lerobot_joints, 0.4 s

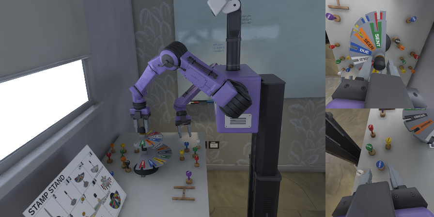R joints 80 87 63 123 -48 -59 -77, 299 -229 93, -18 63 -75, 96 27 0, 49. L joints 133 -8 33 86 -7 -61 144, 504 1 231, 0 0 -100, 99 -11 0, 44. Torso joints 833. Base. Camera 185 1148 730, 17 -94 -31, -99 -15 -7
{"right_j1.pos": 80.1, "right_j2.pos": 86.7, "right_j3.pos": 62.5, "right_j4.pos": 123.2, "right_j5.pos": -47.9, "right_j6.pos": -58.7, "right_j7.pos": -76.8, "right_grip.pos": 53, "left_j1.pos": 132.8, "left_j2.pos": -8.2, "left_j3.pos": 33.1, "left_j4.pos": 85.7, "left_j5.pos": -7.4, "left_j6.pos": -60.8, "left_j7.pos": 144.4, "left_grip.pos": 47, "t1.pos": 833.3, "forward.pos": 0.0, "left.pos": 0.0, "turn_left.pos": 0.0}

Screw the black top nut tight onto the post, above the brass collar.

{"right_j1.pos": 80.1, "right_j2.pos": 86.7, "right_j3.pos": 62.6, "right_j4.pos": 123.2, "right_j5.pos": -47.9, "right_j6.pos": -58.8, "right_j7.pos": -76.7, "right_grip.pos": 53, "left_j1.pos": 133.2, "left_j2.pos": -8.6, "left_j3.pos": 32.4, "left_j4.pos": 85.8, "left_j5.pos": -6.3, "left_j6.pos": -60.5, "left_j7.pos": 150.3, "left_grip.pos": 0, "t1.pos": 832.9, "forward.pos": 0.1, "left.pos": 0.0, "turn_left.pos": 0.0}
